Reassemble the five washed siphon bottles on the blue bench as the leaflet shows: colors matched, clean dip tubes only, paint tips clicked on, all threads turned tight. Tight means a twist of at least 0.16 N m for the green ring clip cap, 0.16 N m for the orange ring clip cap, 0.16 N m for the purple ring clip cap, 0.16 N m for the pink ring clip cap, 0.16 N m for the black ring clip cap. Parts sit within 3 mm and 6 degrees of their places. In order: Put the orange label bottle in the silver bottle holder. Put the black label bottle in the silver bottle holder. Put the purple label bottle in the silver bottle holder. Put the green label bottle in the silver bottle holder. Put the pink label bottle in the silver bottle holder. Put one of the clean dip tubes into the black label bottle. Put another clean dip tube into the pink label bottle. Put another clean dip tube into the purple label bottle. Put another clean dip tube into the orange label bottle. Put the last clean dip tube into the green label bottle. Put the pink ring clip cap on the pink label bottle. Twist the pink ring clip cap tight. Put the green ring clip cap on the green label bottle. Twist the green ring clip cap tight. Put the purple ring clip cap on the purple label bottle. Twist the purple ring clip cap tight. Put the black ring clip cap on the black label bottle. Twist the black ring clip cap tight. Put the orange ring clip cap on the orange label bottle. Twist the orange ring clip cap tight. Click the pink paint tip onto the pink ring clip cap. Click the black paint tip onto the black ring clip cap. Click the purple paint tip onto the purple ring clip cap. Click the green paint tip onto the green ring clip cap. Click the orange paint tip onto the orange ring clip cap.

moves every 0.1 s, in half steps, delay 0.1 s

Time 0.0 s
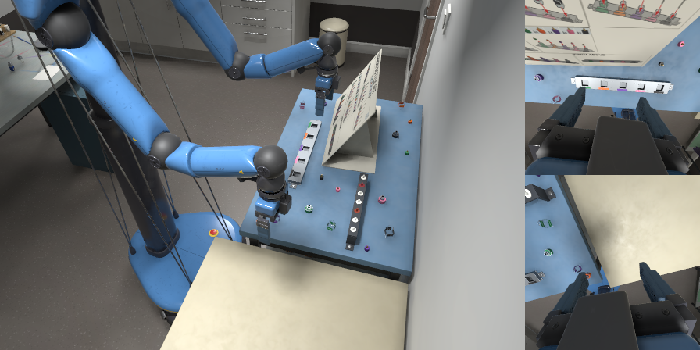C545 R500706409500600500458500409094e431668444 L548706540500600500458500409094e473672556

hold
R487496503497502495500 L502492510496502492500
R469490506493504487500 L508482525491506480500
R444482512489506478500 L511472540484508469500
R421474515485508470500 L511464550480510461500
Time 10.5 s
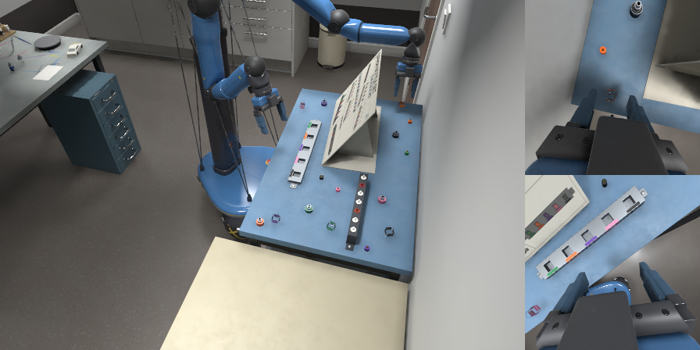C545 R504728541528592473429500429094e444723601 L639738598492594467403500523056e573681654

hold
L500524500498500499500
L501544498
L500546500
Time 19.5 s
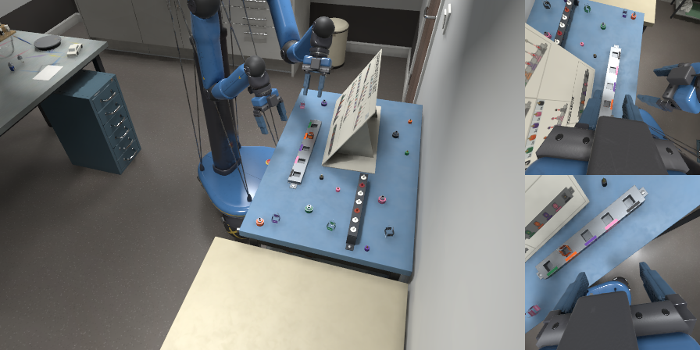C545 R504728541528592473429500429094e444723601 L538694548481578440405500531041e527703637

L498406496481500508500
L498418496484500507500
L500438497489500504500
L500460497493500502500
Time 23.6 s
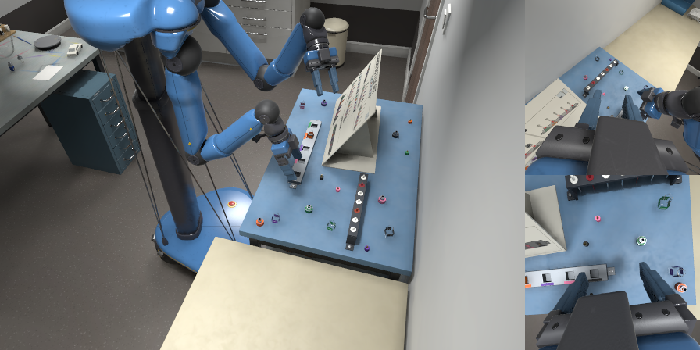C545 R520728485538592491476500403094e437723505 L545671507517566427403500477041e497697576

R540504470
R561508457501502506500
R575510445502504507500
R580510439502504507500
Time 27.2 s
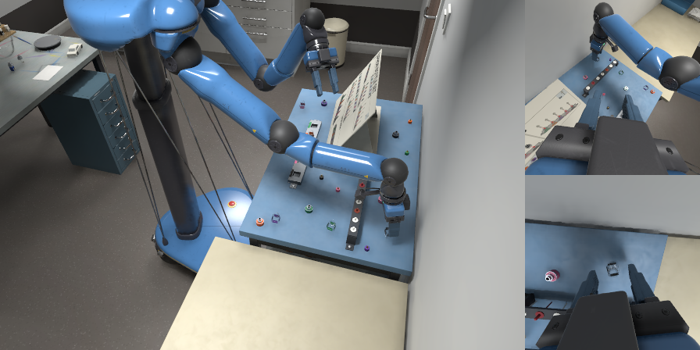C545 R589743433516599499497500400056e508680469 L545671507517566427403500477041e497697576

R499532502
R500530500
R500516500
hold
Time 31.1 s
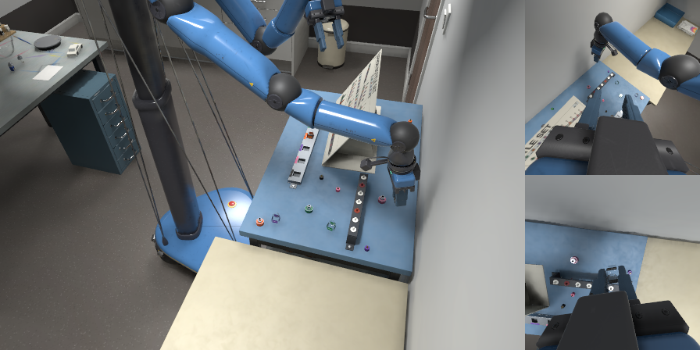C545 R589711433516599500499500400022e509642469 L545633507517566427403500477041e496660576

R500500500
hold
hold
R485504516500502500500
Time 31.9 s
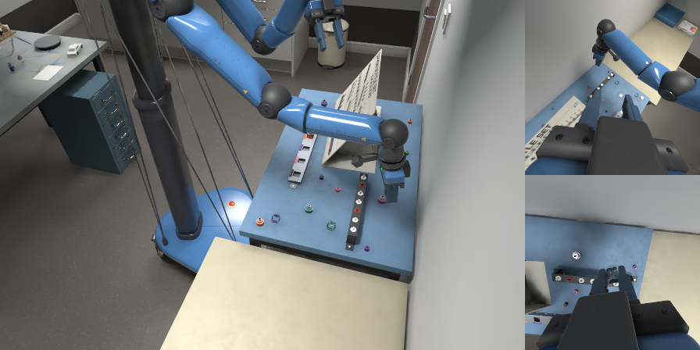C545 R581715441517599499495500400022e496661478 L545633507517566427403500477041e497660576

R428532573500510500500
R430532574502508501500
R429532571502508501500
R429532571500510500500
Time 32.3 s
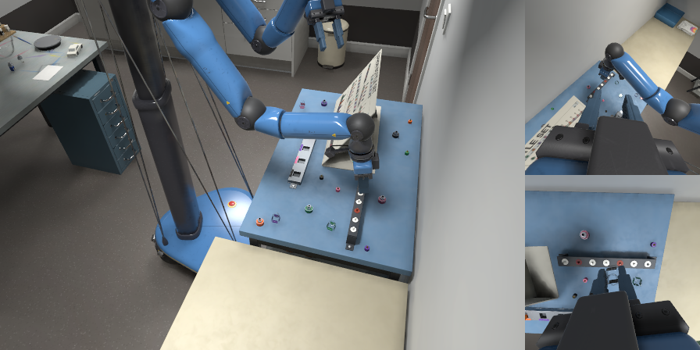C545 R565722457517599498488500401022e479675489 L545633507517566427403500477041e497660576

R428532573500510500500
R431530573502508501500
R429530571502508501500
R431532570500510500500
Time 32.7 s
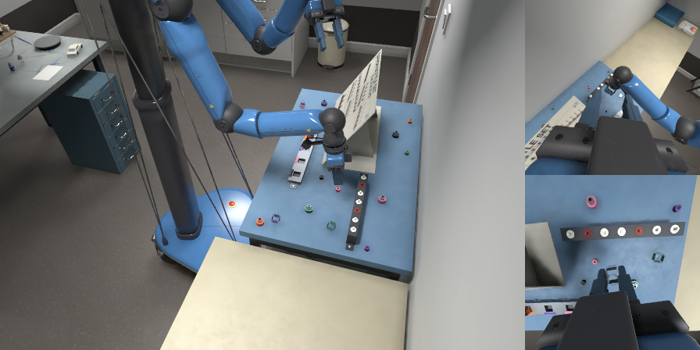C545 R551728471517599497482500402022e466681496 L545633507517566427403500477041e497660576

R431532570500510500500
R429530571501508498500
R431530570501508498500
R438530563502508501500
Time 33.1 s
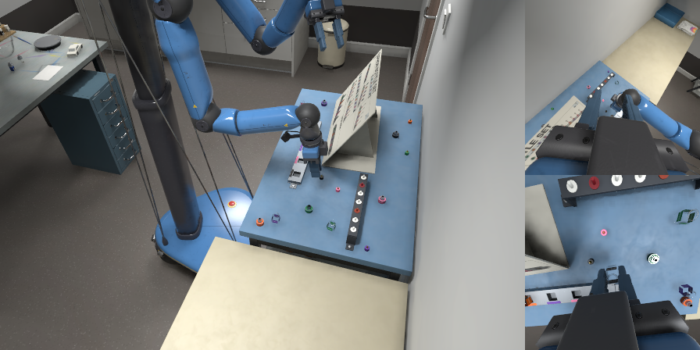C545 R535735487517598495475500403022e447685503 L545633507517566427403500477041e497660576

R449528554502506501500
R463526537500504500500
R477524522
R491514511502502501500
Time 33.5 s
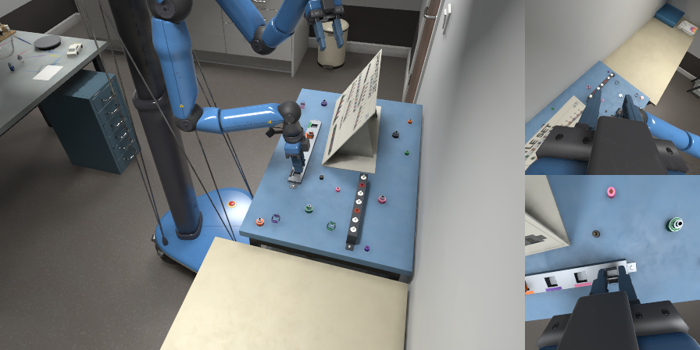C545 R524741498517598494470499405022e434686505 L545633507517566427403500477041e497660576

R497504503
hold
hold
hold
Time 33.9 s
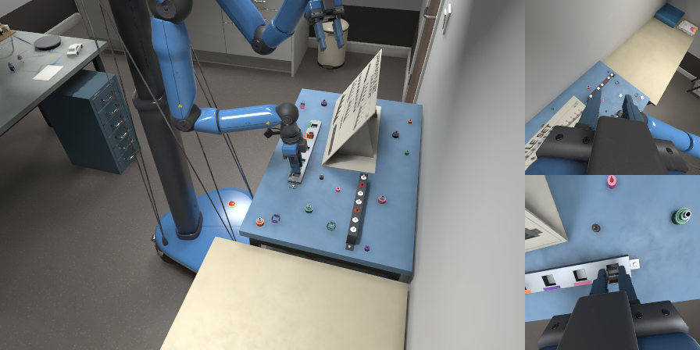C545 R523743500516599495469500405022e433686505 L545633507517566427403500477041e497660576

R500500500
R497504500
R497508500
R500510500
R500510500
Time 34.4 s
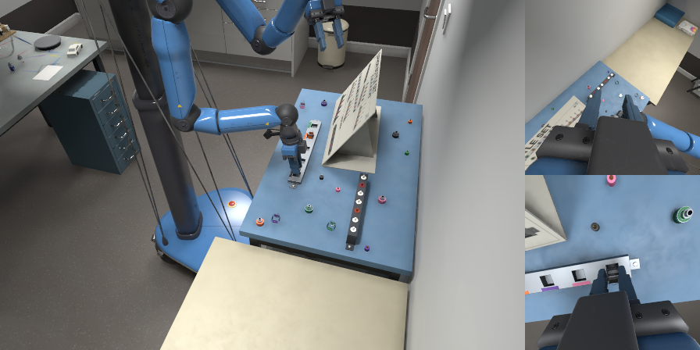C545 R522745500516599495469500405022e433686505 L545633507517566427403500477041e497660576

R500510500
R500510500
R500510500
R500510500
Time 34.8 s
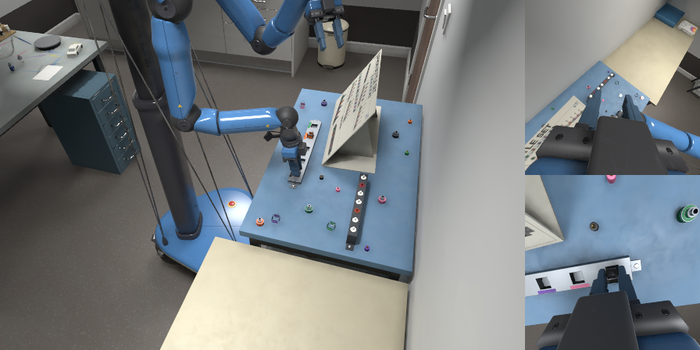C545 R522747500516599495469500405022e433686505 L545633507517566427403500477041e497660576

R500508500
hold
hold
R500500500500500500512
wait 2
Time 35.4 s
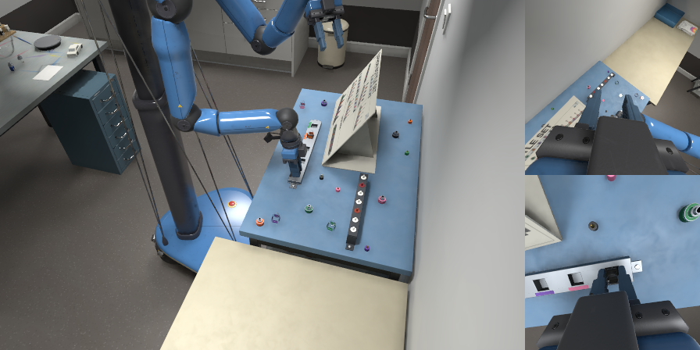C545 R522748500516599495469500405022e433686505 L545633507517566427403500477041e497660576

hold
hold
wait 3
R500478500 L501510521500492500500
R500458500500500500522 L503522547502484501500
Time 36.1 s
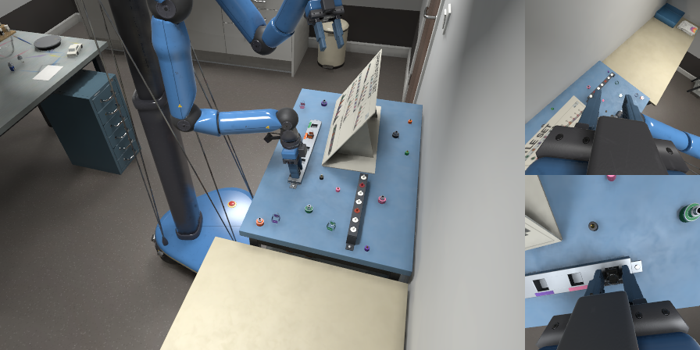C545 R522748500516599495469500405034e433686505 L545633507517566427403500477041e497660576

R498454496 L505536571502476501500
R493458487 L506544587502470501500
R483468461500498503500 L507548596503466503500
R473482435502498507500 L506548597504466501500
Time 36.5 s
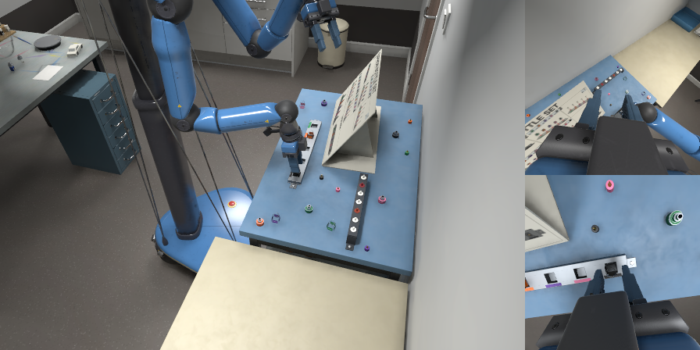C545 R522739498516599495469500405035e432686505 L546641521529567432408500461041e491668584

R466494418504500508500 L506550597504466501500
R462500410501498508500 L507550596503464503500
R462502407501498508500 L504550596503464503500
R463502409502500510500 L500550598505466504500
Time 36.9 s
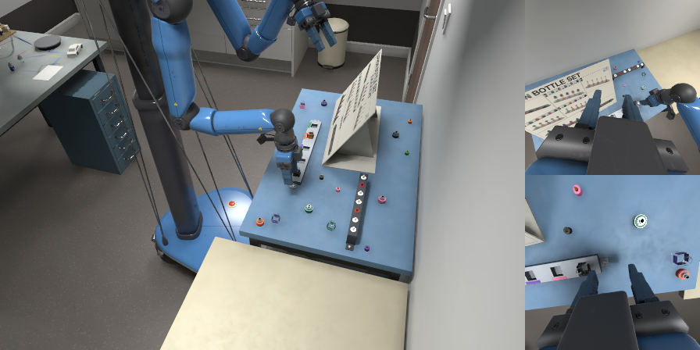C545 R514737479510599497471500404056e433686507 L547653546547569445424499435041e476679598

R463500409502500510500 L498552598506466505500
R462502410501498508500 L496552600506464505500
R466504418499498507500 L492552599507464508500
R471508430499498507500 L488550598505466509500
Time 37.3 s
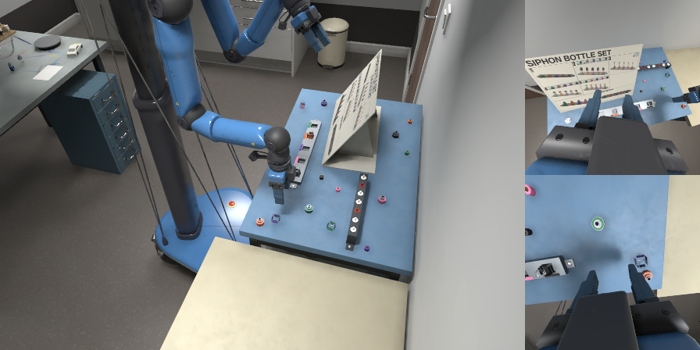C545 R507737461505600500472501404056e438686506 L547663565556572459441500419041e466683605

R481510451499500507500 L483550597507466511500
R488512470 L482552596508464512500
R494508485499500502500 L479552596507464513500
L475552598506464515500
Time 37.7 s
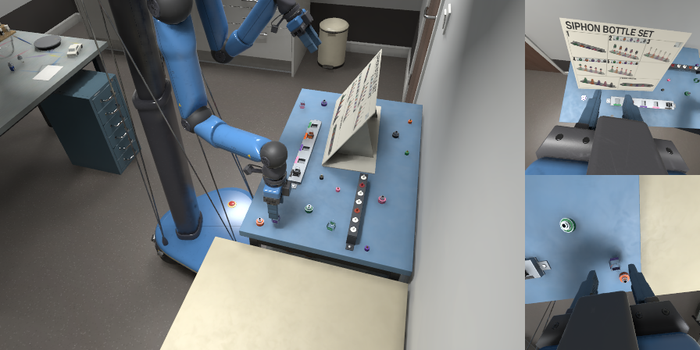C545 R502739449501600500472500404056e442686502 L543674587558578478464500407041e454685610

L470552597505466517500
L467552594503466518500
L467552592502464520500
L467552592501464518500
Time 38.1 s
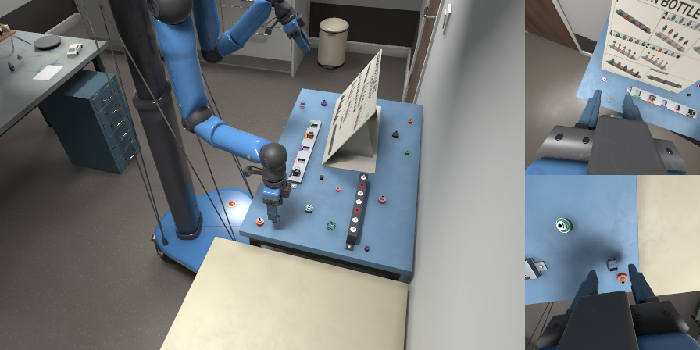C545 R502739449501600500472500404056e442686502 L537686608552585494490499400041e444686612

L467550592501466518500
L466552593499466520500
L464552592498464519500
L465550590498466519500
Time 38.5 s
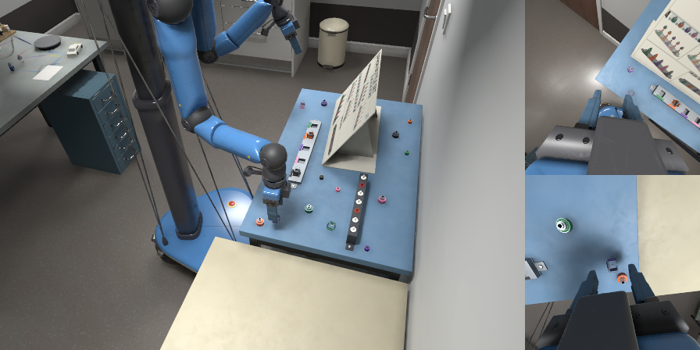C545 R502739449501600500472500404056e442686502 L528699631537593507520499402041e440686611

R500500500 L469548580497470516500
L474544567497474513500
L482536547497480510500
L490526528498488506500
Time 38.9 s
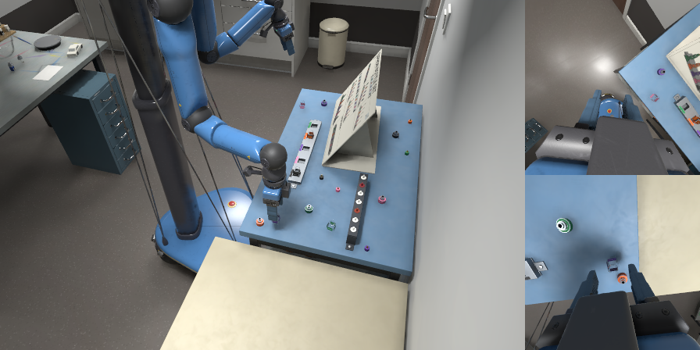C545 R502739449501600500472500404056e442686502 L522708646526596510539500408041e441686611

L496516512
hold
L500500500
hold
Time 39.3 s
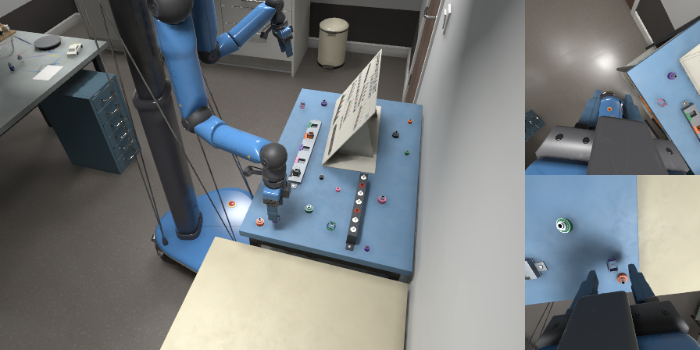C545 R502739449501600500472500404056e442686502 L521712650522597511544500410041e441686611

hold
hold
R500522500500498500500
R500544500
R500546500
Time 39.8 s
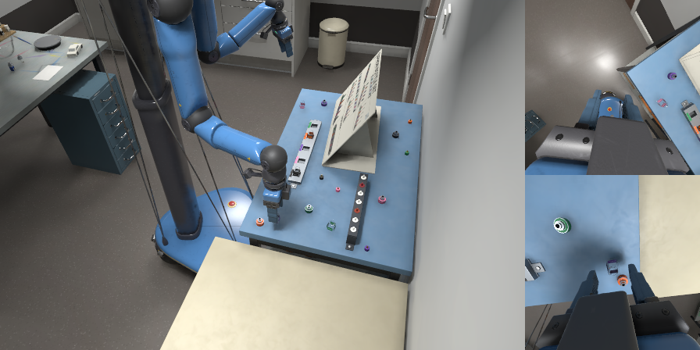C545 R502743449500600500473500404056e442686502 L521712650522597511544500410041e441686611

R501536498
R500520500500500500500
hold
hold
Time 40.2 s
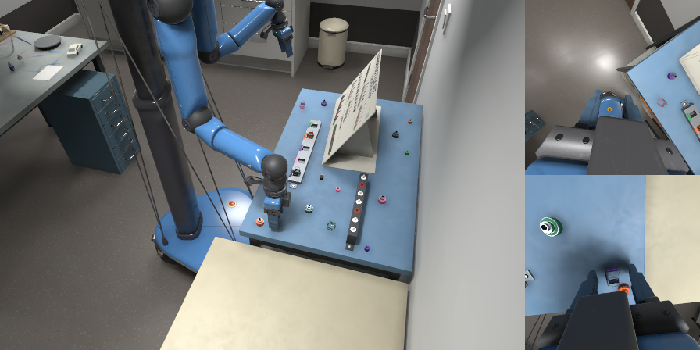C545 R502749449500600500473500404056e442686502 L521712650522597511544500410041e441686611

R500498500500500500460
R500500500500500500460
R500500500500500500460
hold
R500500500500500500460
R500500500500500500463
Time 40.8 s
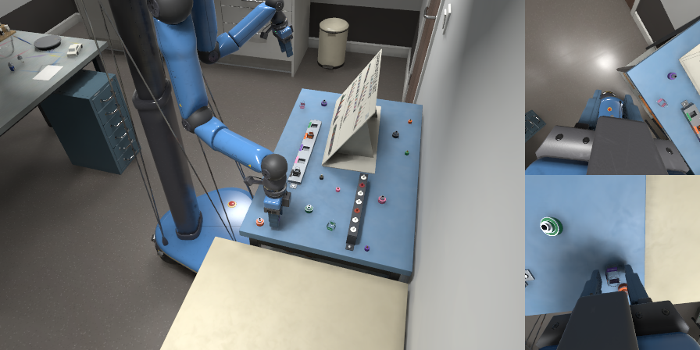C545 R502749449500600500473500404036e442686502 L521712650522597511544500410041e441686611

hold
hold
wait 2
R500476503
R500454513
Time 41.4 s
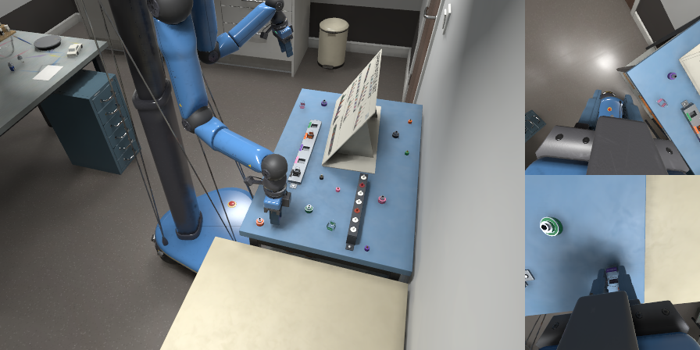C545 R502750449500600500473500404022e442686502 L521712650522597511544500410041e441686611

R503450541
R506460572
R508476592
R509492603
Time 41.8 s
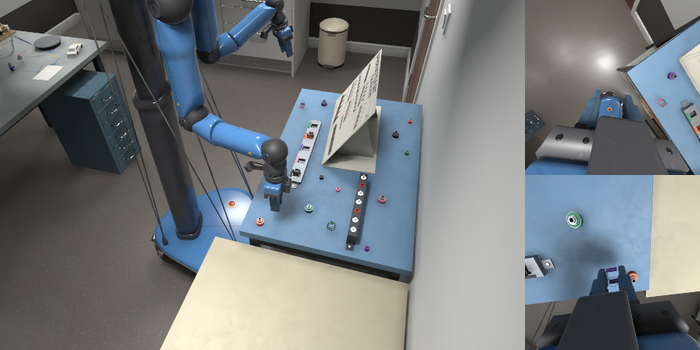C545 R503740458500600499473499404022e438686505 L521712650522597511544500410041e441686611

R513500605503502500500
R517500603 L500498500
R524500604
R529500604
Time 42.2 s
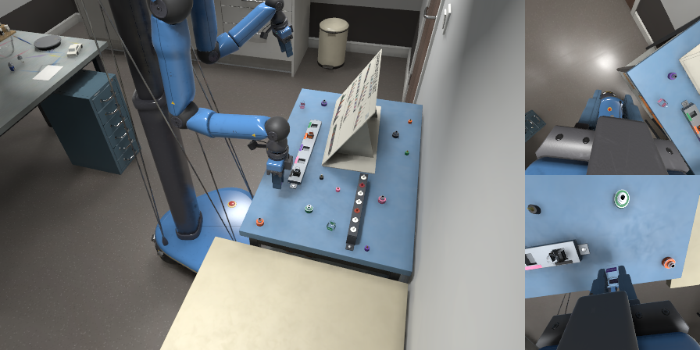C545 R505739480500600499472500404022e430685508 L521712650522597511544500410041e441686611

R536502601500502500500
R544502598
R551500596503502500500
R557500592
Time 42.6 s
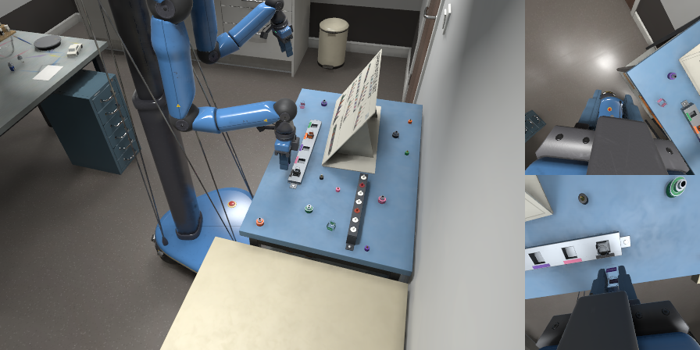C545 R514739505500600499471499404022e436686504 L521712650522597511544500410041e441686611

R559500589
R560500588
R555504581501502498500
R549510570
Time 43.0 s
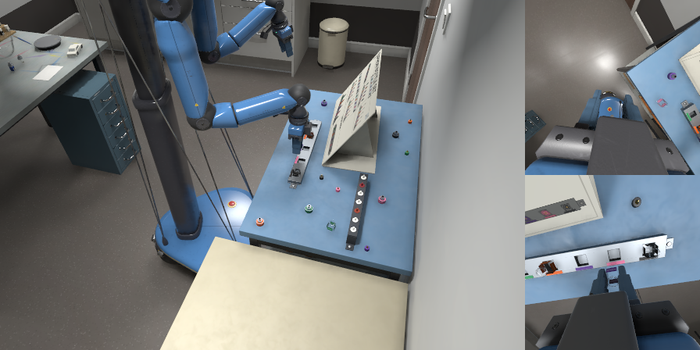C545 R525739522500600499470499404022e447685506 L521712650522597511544500410041e441686611

R532516549
R519520528
R510514510
hold
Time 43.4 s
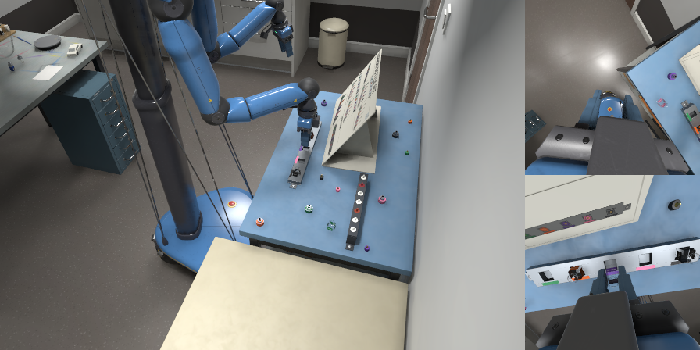C545 R533743534500600500470500405022e457684510 L521712650522597511544500410041e441686611

hold
hold
hold
R499502502
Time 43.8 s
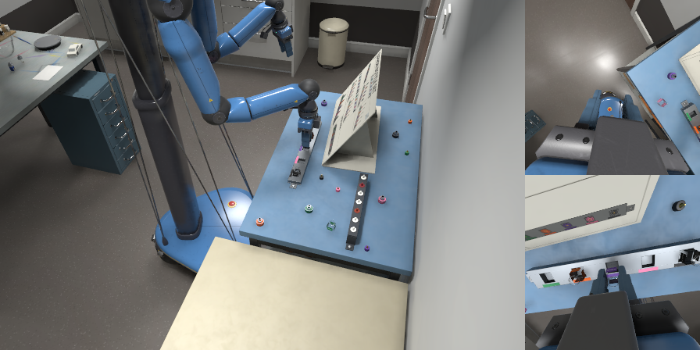C545 R533743534500600500470500405022e457684510 L521712650522597511544500410041e441686611

R500504500
R498506499
R500508500
R500510500
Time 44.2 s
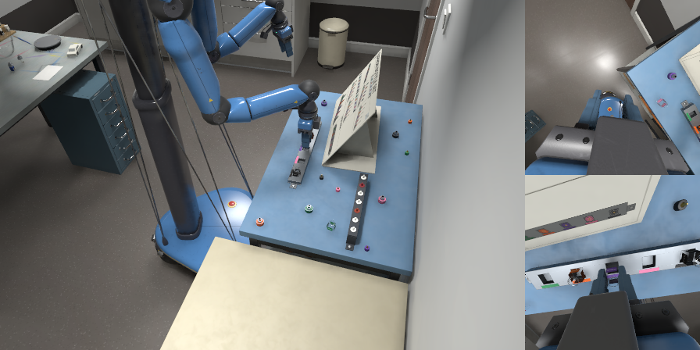C545 R533745534500600500470500405022e457684510 L521712650522597511544500410041e441686611

R500510500
R500512500
R500510500
R500510500
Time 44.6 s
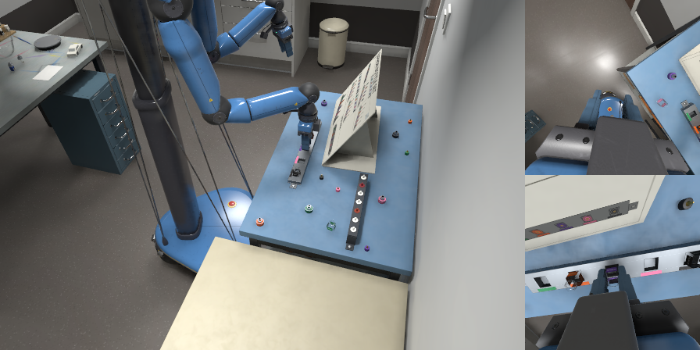C545 R533747534500600500470500405022e457684510 L521712650522597511544500410041e441686611

R498510499
hold
R500500500
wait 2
R500500500500500500512
hold
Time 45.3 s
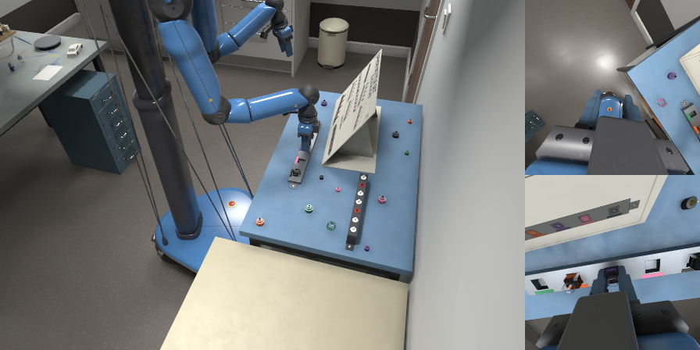C545 R533749534500600500470500405022e457684510 L521712650522597511544500410041e441686611

hold
hold
hold
hold
R500476500
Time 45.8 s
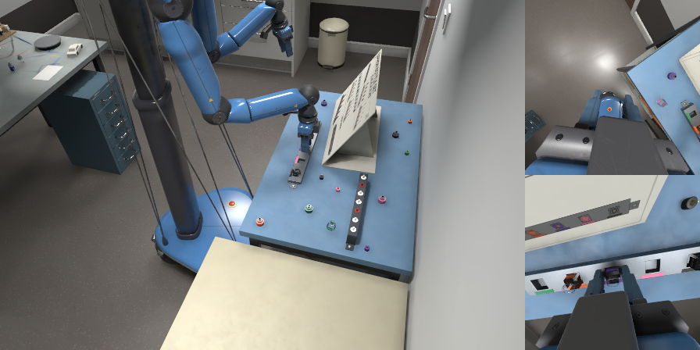C545 R533749534500600500470500405034e457684510 L521712650522597511544500410041e441686611

R500454500500500500522
R499452492
R502458478500502500500
R506470448502504501500
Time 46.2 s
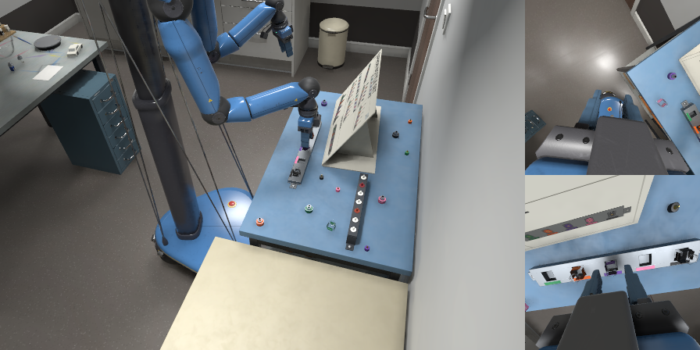C545 R533740533501600500469500405050e456684510 L521712650522597511544500410041e441686611

R510486418502506501500
R512496402499506502500
R513498398497506500500
R515500396498506499500
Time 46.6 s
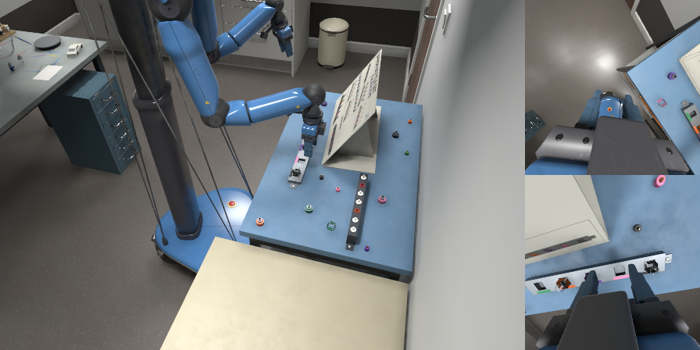C545 R536737515500600500465500406056e456684507 L521712650523597511544500410041e441686611

R513500398500506500500
R512500396500508500500
R513500395497508500500
R515500396497506500500
